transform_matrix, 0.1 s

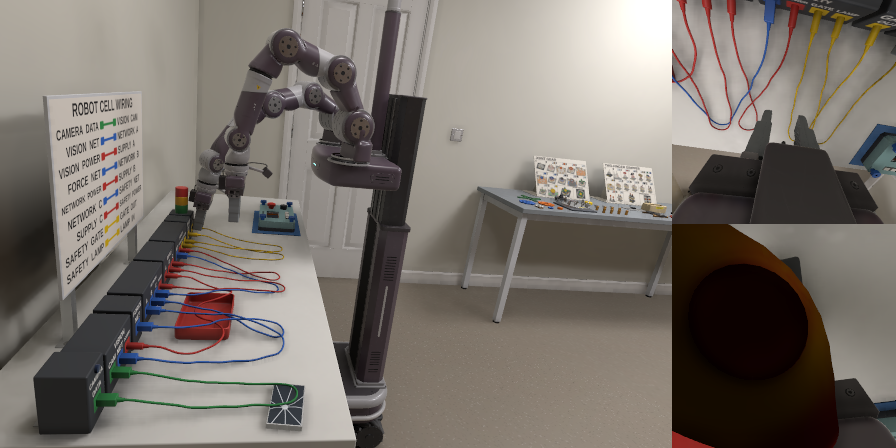R 521 66 847, 17 -1 -99, 1 -100 1, 22. L 391 264 949, -1 0 -100, 1 -100 0, 35. Base. Camera 306 1473 1322, -17 -94 -29, -98 14 12
right matrix: 0.985 0.006 0.172 0.521 0.007 -1.000 -0.007 0.066 0.172 0.008 -0.985 0.847; gripper: 0.022
left matrix: 1.000 0.007 -0.006 0.391 0.007 -1.000 -0.001 0.264 -0.006 0.001 -1.000 0.949; gripper: 0.035
base: 0.000 0.000 0.000

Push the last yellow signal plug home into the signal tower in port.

right matrix: 0.985 0.005 0.173 0.514 0.007 -1.000 -0.007 0.067 0.173 0.008 -0.985 0.855
left matrix: 1.000 0.007 -0.007 0.391 0.007 -1.000 -0.001 0.264 -0.007 0.001 -1.000 0.949
